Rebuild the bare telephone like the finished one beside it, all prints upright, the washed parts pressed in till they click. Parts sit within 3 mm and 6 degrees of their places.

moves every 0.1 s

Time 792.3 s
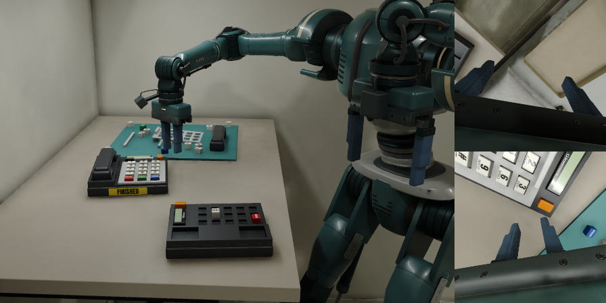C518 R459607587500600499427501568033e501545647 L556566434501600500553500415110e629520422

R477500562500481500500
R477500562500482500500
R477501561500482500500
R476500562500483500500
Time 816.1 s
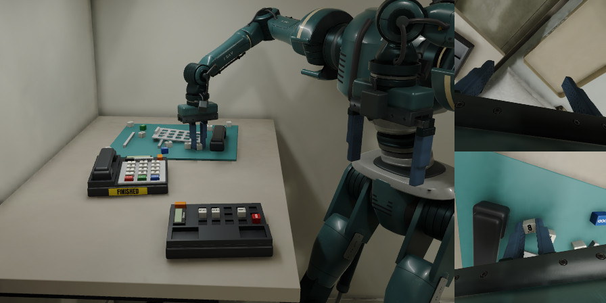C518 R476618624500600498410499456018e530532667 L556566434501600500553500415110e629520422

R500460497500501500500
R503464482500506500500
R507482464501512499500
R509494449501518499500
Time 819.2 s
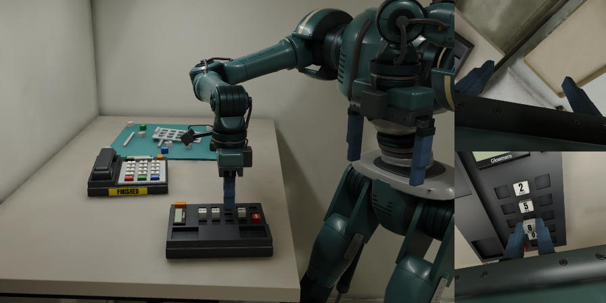C518 R498609499500600499495501600018e486558573 L556566434501600500553500415110e629520422

hold
hold
R500505500
R500509500
R500511500
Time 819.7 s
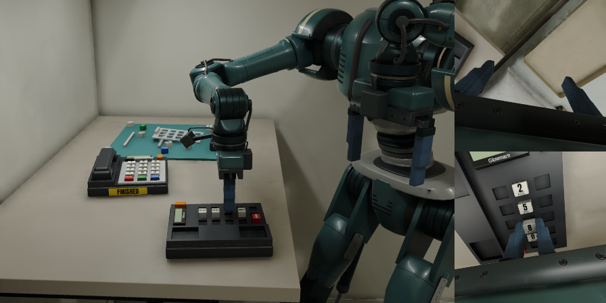C518 R498610499500600499495501600018e487559574 L556566434501600500553500415110e629520422

R499510500
R500511500
R500512500
R500512501
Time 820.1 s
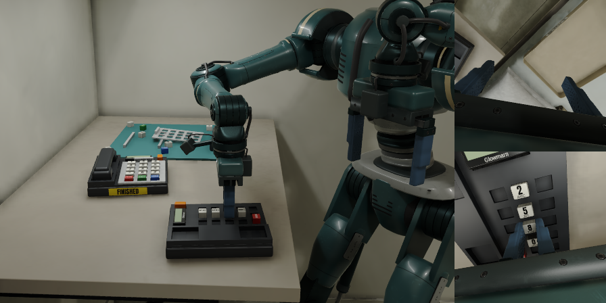C518 R498613499500600499495501600018e487560574 L556566434501600500553500415110e629520422

R500513501500500500500
hold
hold
R500506501
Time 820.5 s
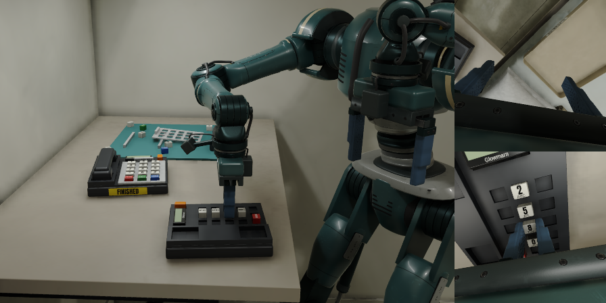C518 R498613499499600498495501600018e487560574 L556566435501600500553500415110e629520422

R500500501
R500498501
hold
hold
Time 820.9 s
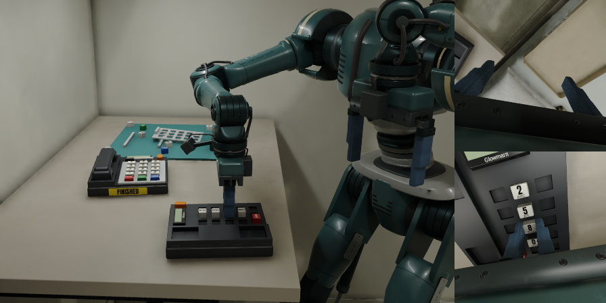C518 R498613499500600499495501600018e487560574 L556567434501600500553500415110e629520422

hold
R500498500500500499510
R500498500500500500505
R500499500500500500500
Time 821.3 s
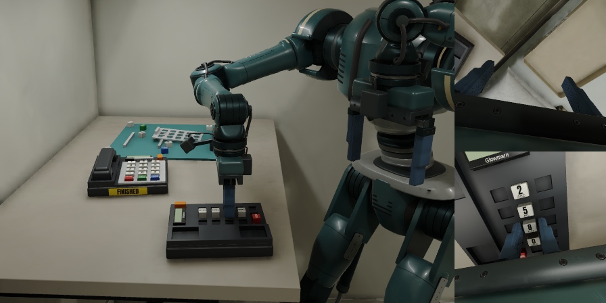C518 R498613499500600499495501600023e487560574 L556566434501600500553500415110e629520422

hold
R500499500
R500490500
R500481503500501500506
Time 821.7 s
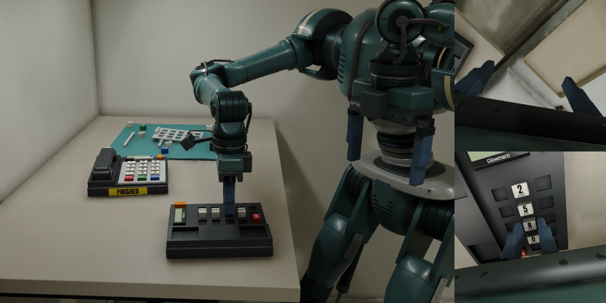C518 R498610499500600499495501600023e487559574 L556566434501600500553500415110e629520422

R498483520500503500500
R495491540500506500500e490495538
R493498555500509499500e490497555
R493499563500511499500
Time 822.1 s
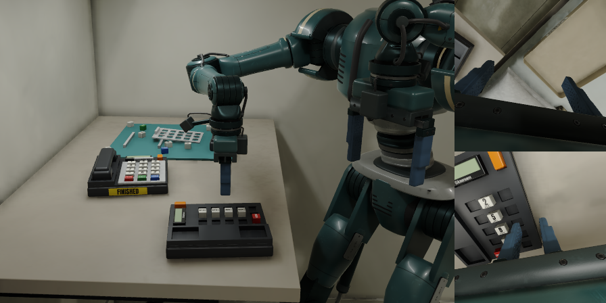C518 R496607516500600498504502600029e483557588 L556567434501600500553500415110e629520422

R493500566500513499500
R494500566501515500500
R495501567501516500500
R495500567501517499500
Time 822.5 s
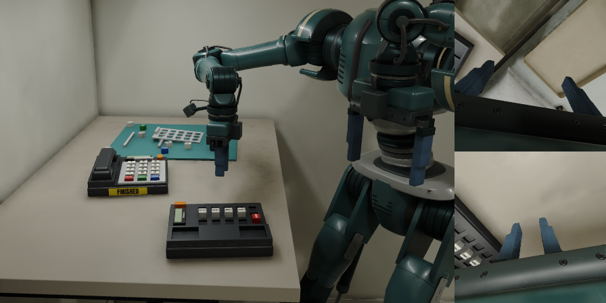C518 R494607544500600498526502597029e486555616 L556566434501600500553500415110e629520422

R495500567500518499500
R496500566501519499500
R497500566501519500500
R498500567501520500500
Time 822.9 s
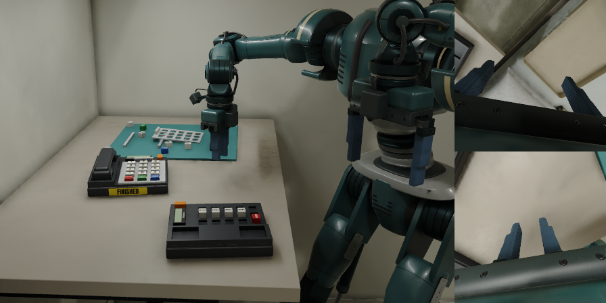C518 R493607572500600498551501586029e499548644 L556566434501600500553500415110e629520422

R498500567500520500500
R499500566500520499500
R499500567501520499500
R500500567501520499500e558467527
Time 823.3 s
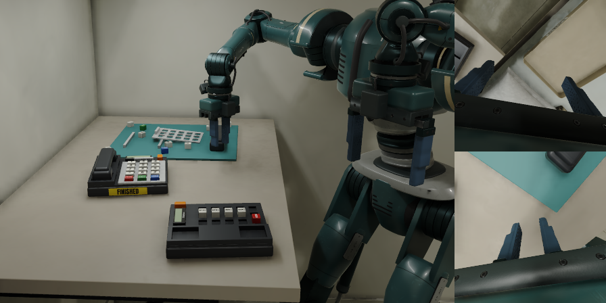C518 R492607600500600498574501568029e523533663 L556566434501600500553500415110e629520422

R500500566501520500500e558471521
R501499566500519500500e554475513
R502499567500519500500e551477508
R502500567501518500500e544482504
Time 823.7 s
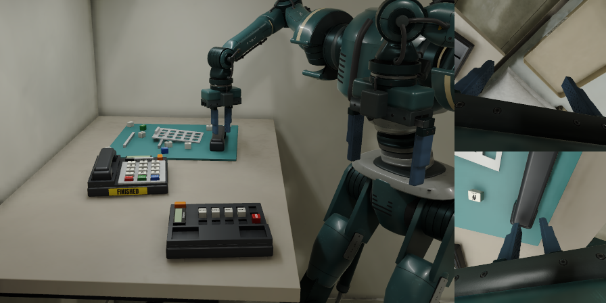C518 R493607628500600498590501545029e546522670 L556566434501600500553500415110e629520422

R503501566501517500500e537487501
R504500566500516500500e531489499
R504500566500515500500e526494499
R505500566501514499500e519500500
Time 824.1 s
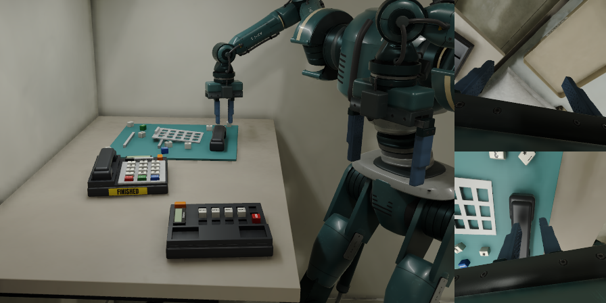C518 R495607656500600498597501523029e560517670 L556567434501600500553500415110e629520422

R505500566501512499500
R506501565501511500500
R506505558501508500500
R506510549500504500500e501510502
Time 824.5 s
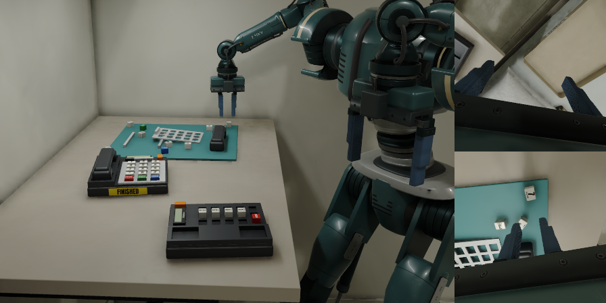C518 R498608681500600498600500509029e564519670 L556566434501600500553500415110e629520422

R504514534500501500500e497513503
R502514520
R500509508501500500500
hold
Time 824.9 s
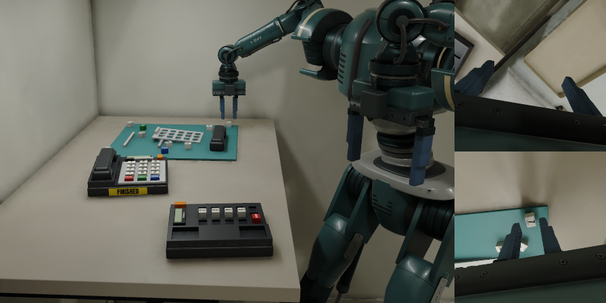C518 R499613689500600498600500509029e562523671 L556566434501600500553500415110e629520422

R500500500
hold
R500501500
R500508500
R500514500
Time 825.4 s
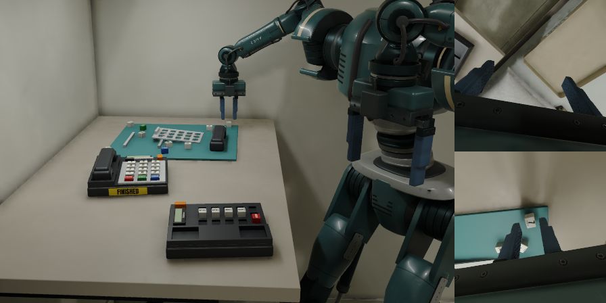C518 R499614689500600499600500509029e562523671 L556566434501600500553500415110e629520422

R500513500
R500508500
hold
R500501500
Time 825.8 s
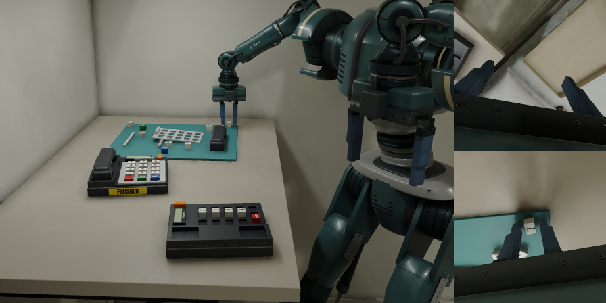C518 R499618689500600499600500509029e561524671 L556566434501600500553500415110e629520422

R500500500500500500470
hold
hold
hold
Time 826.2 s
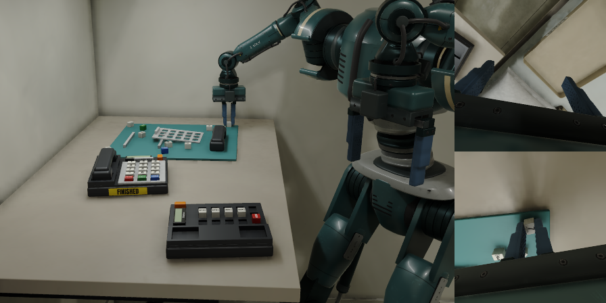C518 R499618689500600499600500509015e561524671 L556566434501600500553500415110e629520422

hold
hold
R500488500
R500476498500499500500
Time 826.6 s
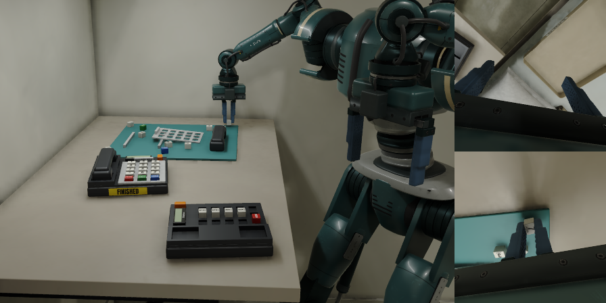C518 R499615689500600499600500509014e561524671 L556566435501600500553500415110e629520422

R499471485500494500500e511488497
R496473469500488500500e511490497
R494481453500483500500e506490497
R494490442499479500500e499492498
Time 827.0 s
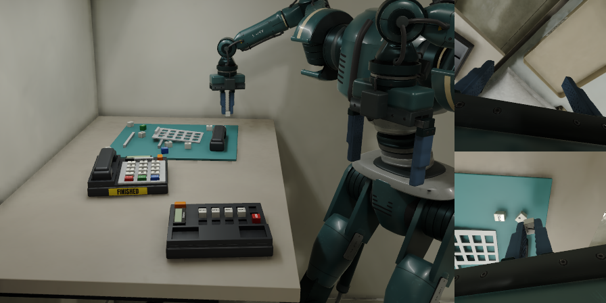C518 R497605674500600499596500528014e565519670 L556567434501600500553500415110e629520422

R494497436499476500500e492495499
R494499435499473500500e488500501
R495500435499470500500e482502501
R496500435499469500500e478505502
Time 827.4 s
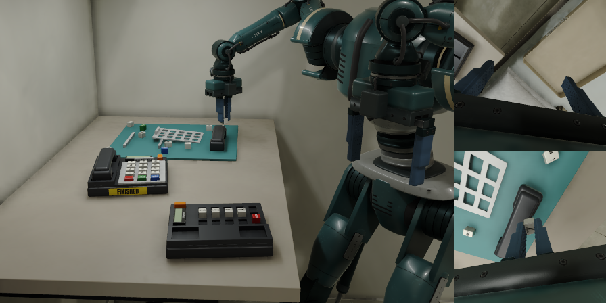C518 R495604647500600499577500564014e560518670 L556566434501600500553500415110e629520422

R497501435499467500500e471509501
R496501435499466501500e467512501
R497501436499464501500
R498500436499463500500
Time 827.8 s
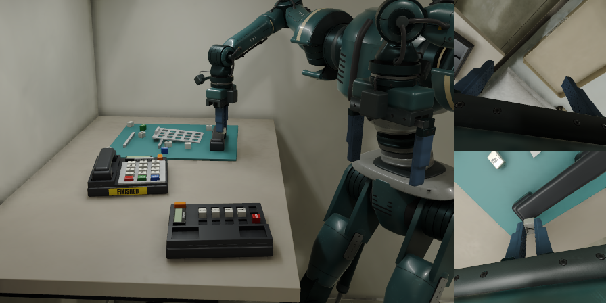C518 R493605620500600499536501593014e546522670 L556566434501600500553500415110e629520422

R499500436500463500500
R498500435500462500500
R499500435499462500500
R500501435499462500500
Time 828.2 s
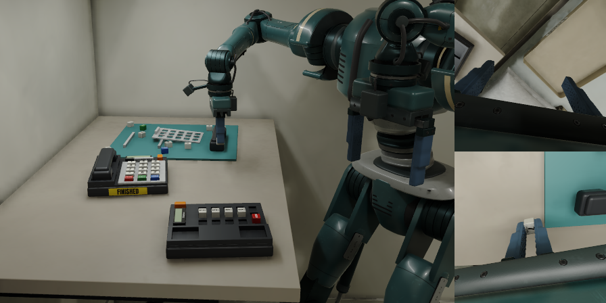C518 R492605596501600499489501599014e522533663 L556566434501600500553500415110e629520422

R501501436499462501500
R501500435499462501500
R501500435499463500500e450529445
R502500435499464500500
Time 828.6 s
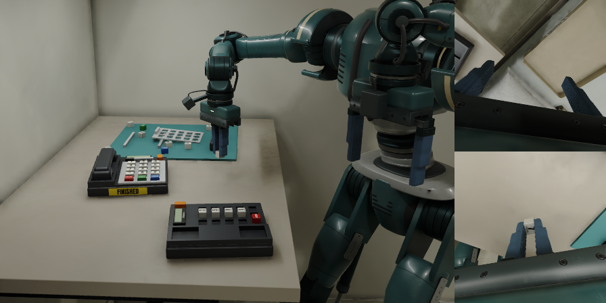C518 R493605566501600499434501575014e500548644 L556567434501600500553500415110e629520422

R503500435500465501500
R504500434500466501500
R504500435499468500500
R505501435499470500500
